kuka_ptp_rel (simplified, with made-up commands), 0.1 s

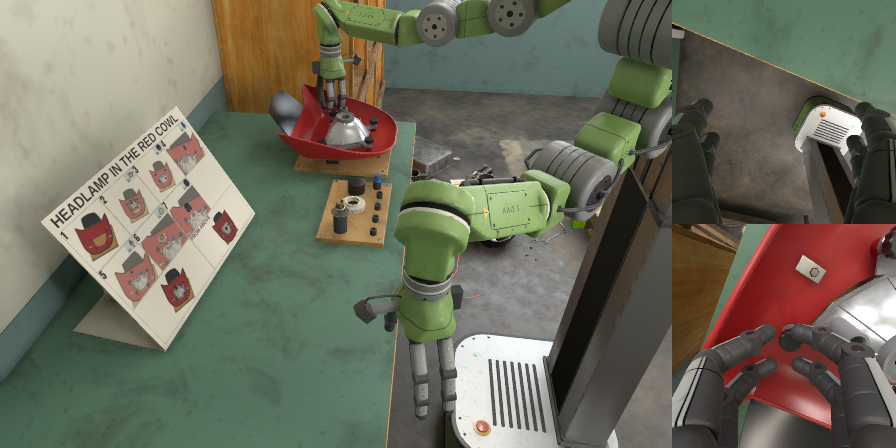R joints 21 50 11 31 144 112 1, 646 -407 76, 0 0 -100, -53 85 0, 14, tips 19 -15 147, 18 15 146, -18 15 147, -18 -15 147. L joints 48 -17 79 49 56 -143 119, 362 506 126, 0 0 -100, 36 -93 0, 126, tips 18 74 147, 18 -74 147, -18 -74 147, -18 74 147. Torso joints 789. Base. Camera 386 979 730, 14 -78 -61, -99 -17 -2

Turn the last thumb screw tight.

R: PTP_REL {A1 0.00, A2 0.17, A3 0.71, A4 -1.47, A5 0.42, A6 -0.71, A7 -12.37}
R: GRIP(13.7)
